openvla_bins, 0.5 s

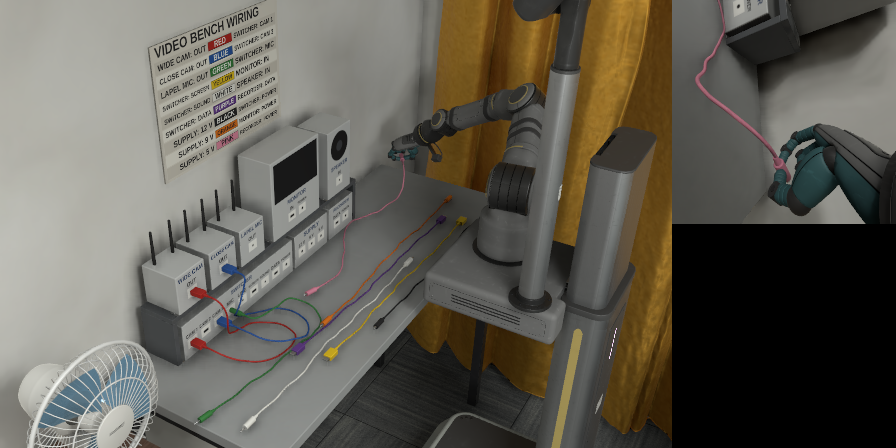R 191 -191 2375, 0 46 89, -99 -12 7, 1, tips 14 29 90, 19 47 92, 5 38 53. Base. Camera 1174, 0 -85 -52

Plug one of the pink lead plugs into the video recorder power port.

91 153 81 128 68 92 2 128 128 128 128 127 127 128 128 128 128 128 128
